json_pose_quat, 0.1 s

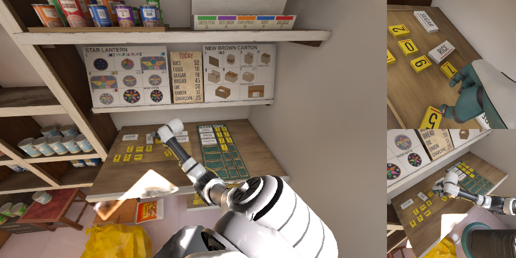R 578 -329 69, 4 12 -99, 98 -21 1, 24, tips 15 20 124, 15 73 125, 7 44 74, -10 40 66, -21 39 60. Base. Head -45 40. Camera 52 -65 660, 54 -54 -65, -71 -71 0
{"arm": {"position": [0.578, -0.329, 0.069], "rotation": [0.036, -0.775, -0.629, -0.053], "gripper": 0.024, "thumb": [0.015, 0.020, 0.124], "index": [0.015, 0.073, 0.125], "middle": [0.007, 0.044, 0.074], "ring": [-0.010, 0.040, 0.066], "little": [-0.021, 0.039, 0.060]}, "base": [0.000, 0.000, 0.000], "head": [-0.785, 0.699]}

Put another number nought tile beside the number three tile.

{"arm": {"position": [0.618, -0.287, 0.066], "rotation": [0.032, -0.826, -0.559, -0.060], "ring": [-0.010, 0.040, 0.065]}}
